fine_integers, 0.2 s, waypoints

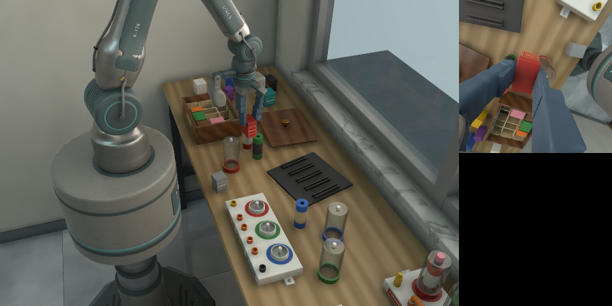R 389 154 203, 0 -2 -100, -94 -34 1, 30. Base. Camera 249 -1014 1000, 6 78 -62, 100 -9 -1
38866,15429,20284,25541,-17997,161,3002,0,0,0

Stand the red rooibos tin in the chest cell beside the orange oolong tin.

33964,30841,20148,30522,-7303,69,88,13,-20,0
